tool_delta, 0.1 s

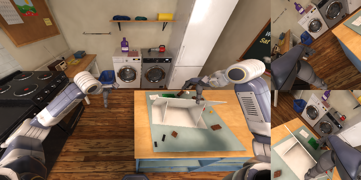R 311 353 367, 0 100 0, -21 0 98, 96, tips 15 -12 123, 21 106 124, 4 106 125, -13 107 122, -28 104 102. L -171 415 392, 0 100 0, 2 0 -100, 96, tips 15 12 123, 21 -106 124, 4 -106 125, -13 -107 122, -28 -104 102. Base. Camera 1554, 0 66 75, 100 0 0

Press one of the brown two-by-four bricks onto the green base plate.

R496500501500501500500 L503499500500500500500 B500501500
